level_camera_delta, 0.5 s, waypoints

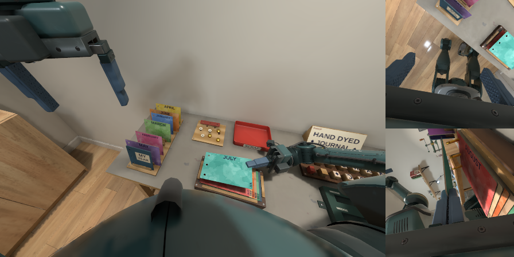R 204 423 221, -98 12 -16, 13 99 -3, 1. L -184 128 189, 0 100 0, 99 0 14, 110. Base. Head -8 47. Camera 528, 0 73 69, 100 0 0

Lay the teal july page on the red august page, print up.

R498511500499500500499 L500500500 B500500500
